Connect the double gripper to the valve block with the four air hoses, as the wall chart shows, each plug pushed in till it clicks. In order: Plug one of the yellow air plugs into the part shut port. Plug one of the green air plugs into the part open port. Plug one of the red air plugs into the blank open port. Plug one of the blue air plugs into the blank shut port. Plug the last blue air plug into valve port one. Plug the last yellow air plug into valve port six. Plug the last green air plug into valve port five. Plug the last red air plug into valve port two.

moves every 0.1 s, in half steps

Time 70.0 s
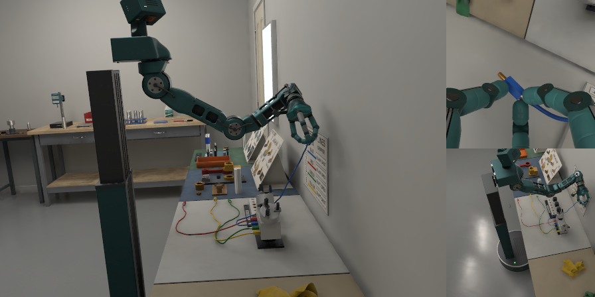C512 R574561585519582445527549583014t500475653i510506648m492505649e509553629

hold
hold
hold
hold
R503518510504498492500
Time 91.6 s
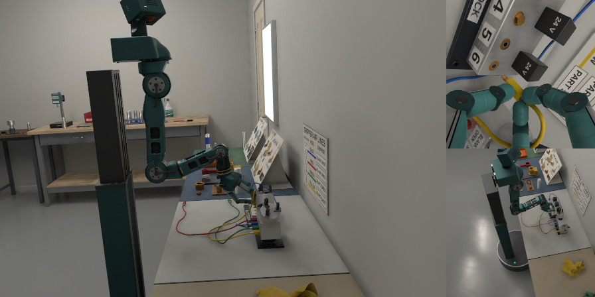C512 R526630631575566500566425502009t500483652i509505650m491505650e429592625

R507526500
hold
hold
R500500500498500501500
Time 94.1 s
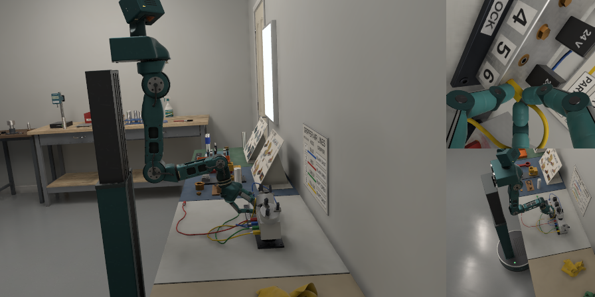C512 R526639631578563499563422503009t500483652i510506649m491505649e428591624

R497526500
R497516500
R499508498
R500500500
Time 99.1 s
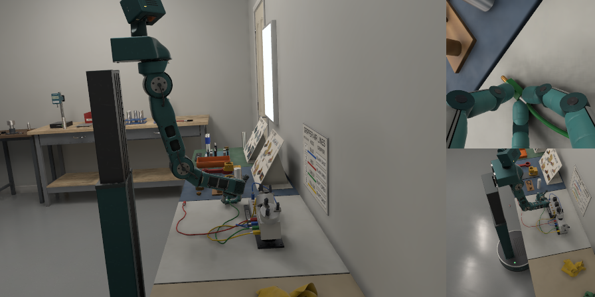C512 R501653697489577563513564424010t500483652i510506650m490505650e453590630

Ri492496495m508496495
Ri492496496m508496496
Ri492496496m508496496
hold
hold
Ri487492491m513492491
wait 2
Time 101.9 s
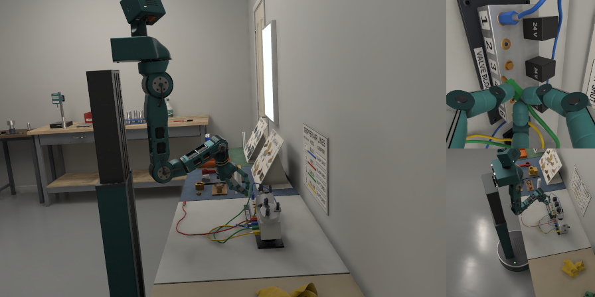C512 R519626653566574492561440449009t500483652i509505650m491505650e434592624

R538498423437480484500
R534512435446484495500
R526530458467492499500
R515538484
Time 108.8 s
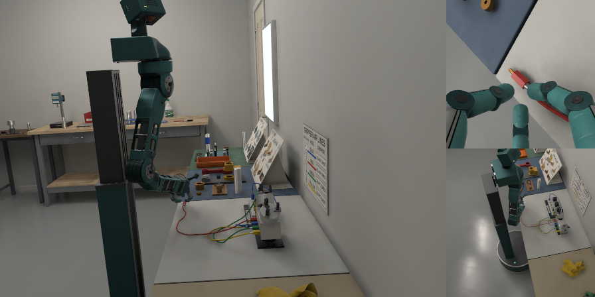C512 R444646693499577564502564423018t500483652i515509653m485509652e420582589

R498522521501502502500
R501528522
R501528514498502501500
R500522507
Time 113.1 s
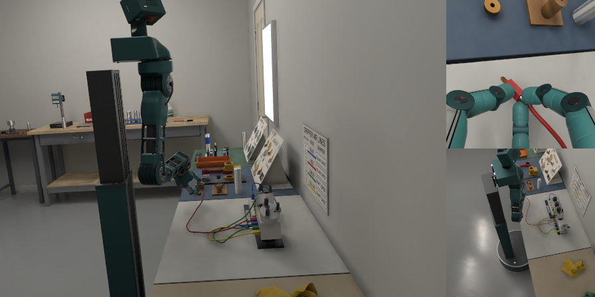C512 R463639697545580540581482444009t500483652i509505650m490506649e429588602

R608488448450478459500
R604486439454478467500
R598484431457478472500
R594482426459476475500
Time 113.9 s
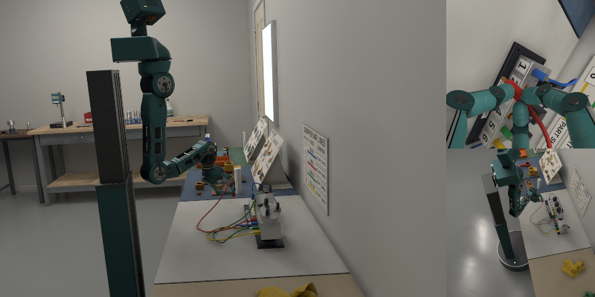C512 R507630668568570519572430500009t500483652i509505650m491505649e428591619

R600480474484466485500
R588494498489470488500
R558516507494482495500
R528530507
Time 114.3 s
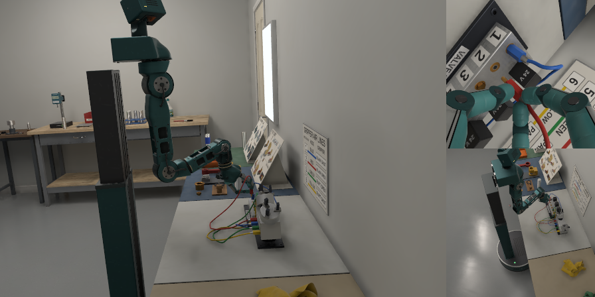C512 R524628666569567527564426520009t500483652i509505650m491505649e438592626

R507524502
hold
hold
hold
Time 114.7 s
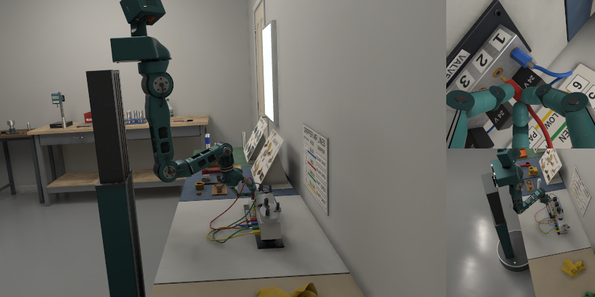C512 R526632666569567527564426521009t500483652i509505649m490505649e438592626

R501506502
R502512503499500498500
R501512502
R500508500
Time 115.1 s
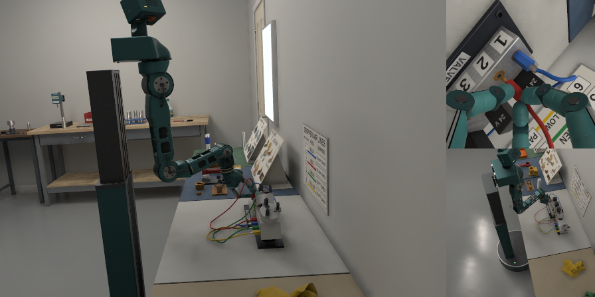C512 R526634666570567527563425521009t500483652i509505649m490505649e438592626

R500508500
R500508500
R500508500
R500508500
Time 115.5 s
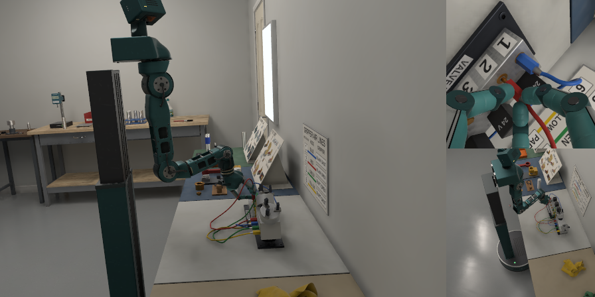C512 R526635666570566527563425521009t500483652i509505649m490506649e438592626

R500506500
hold
hold
R500512500
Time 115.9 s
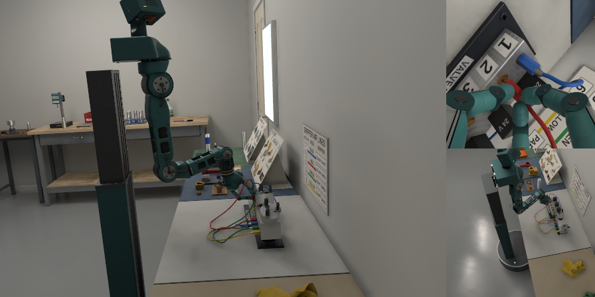C512 R526636666570566527563425521009t500483652i509505649m490506649e438592626

R500520500
R497524500
R497526500
R497528500
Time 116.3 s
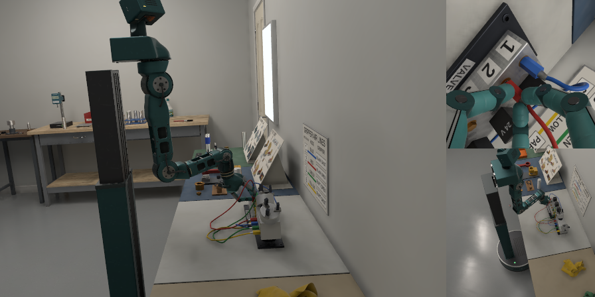C512 R526638666571565527562424521009t500483652i509505649m490506649e438592626

R500528500
R497524500
hold
R497514500
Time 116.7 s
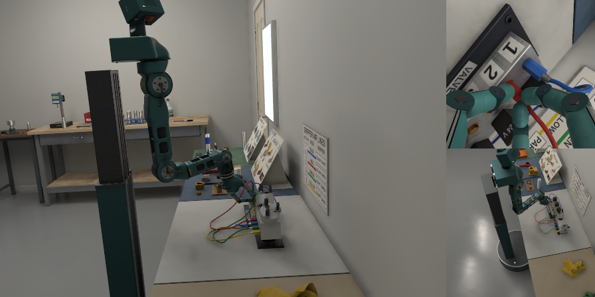C512 R526639666571565527561424520009t500483652i509505649m490506648e437592626

R499504498
R500498500
R500492500
R500490500
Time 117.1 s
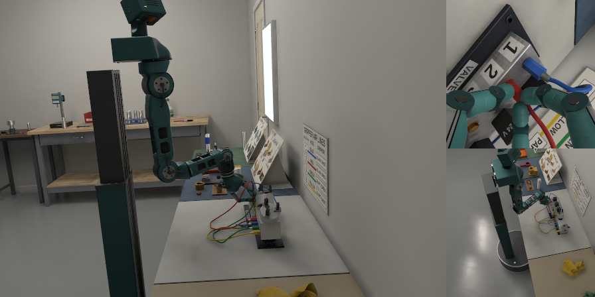C512 R526638666569567527563426521009t500483652i509505649m490506649e438592626

hold
hold
Rt500497500i509505504m491505504
Rt500492500i516510504m484509504
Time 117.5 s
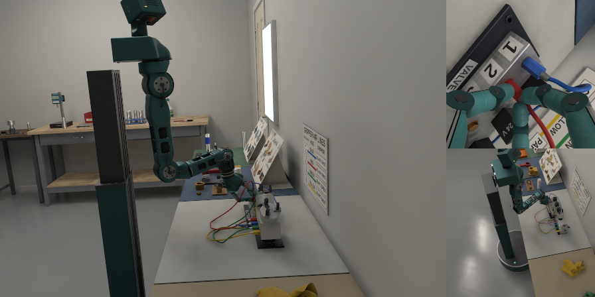C512 R526638666569567527564426521010t500482652i509505650m490506649e438592626

Rt500487500i524514503m477513503
Rt500489500i517510501m481511502
R497504500i506504500m493504500
Rm501499500
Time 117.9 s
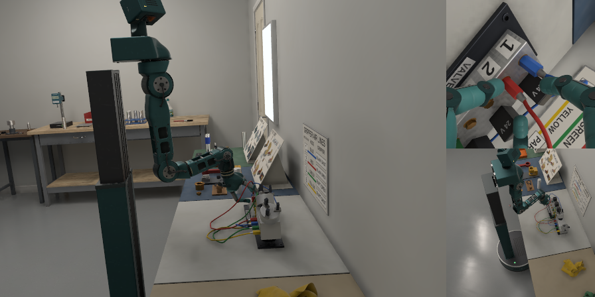C512 R526637666570566527563425521049t500470652i529517652m469518653e438592626

R497502500i498499500
R484494495
R469484488
R455468483
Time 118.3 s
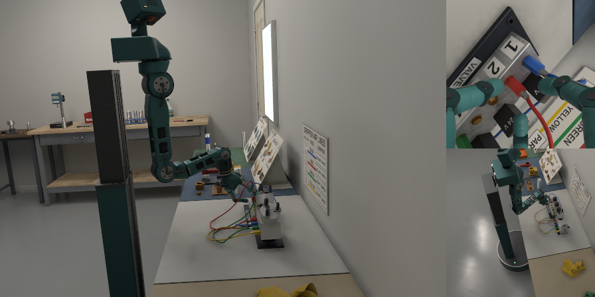C512 R523636665570567527563425521046t500469652i527516652m473516653e435592624

R451452484502498496500
R463430497505496489500
R483414515507496482500
R507410530511494477500
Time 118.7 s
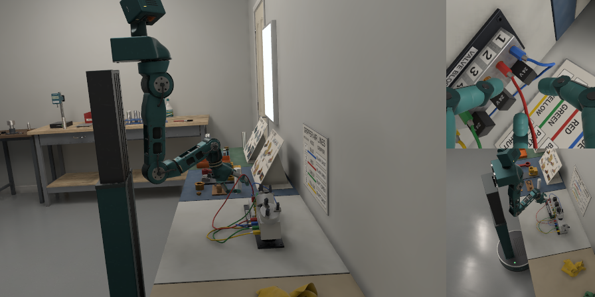C512 R515621665573561530557421520045t500469652i527516652m473515653e428591620

R523416538514490475500
R526428538515490474500
R525438534514492475500
R518452524513494481500
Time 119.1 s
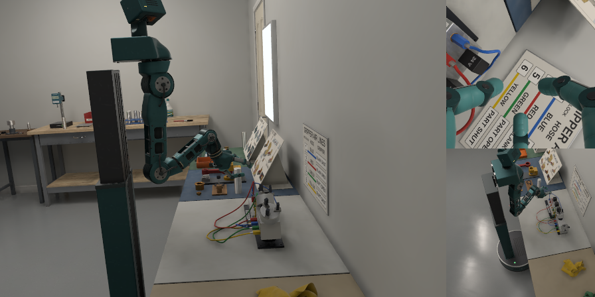C512 R520604673581543541540410515045t500469652i527516652m473516653e430591621

R512466516509496486500
R505484506
hold
R500500500
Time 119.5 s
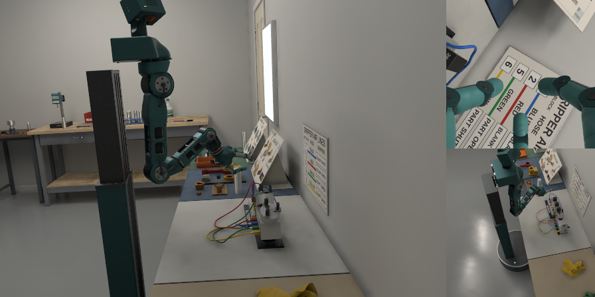C512 R522600675582536544535407512045t500469652i527516652m473516653e430591621

hold
R500500500
hold
hold
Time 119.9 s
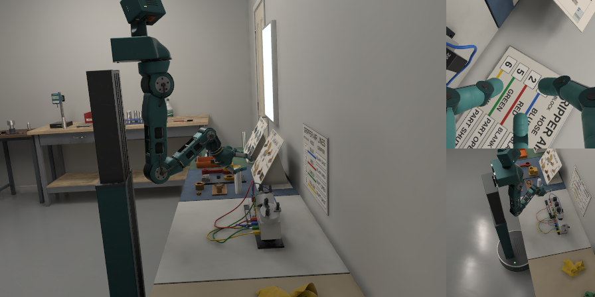C512 R522600675582536544535407512045t500469652i527516652m473516653e430591621

hold
hold
hold
hold
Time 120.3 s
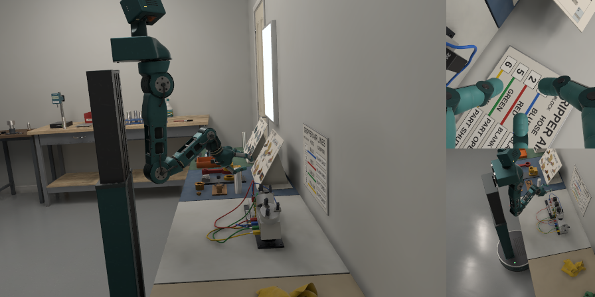C512 R522600675582536544535407512045t500469652i527516652m473516653e430591621

done
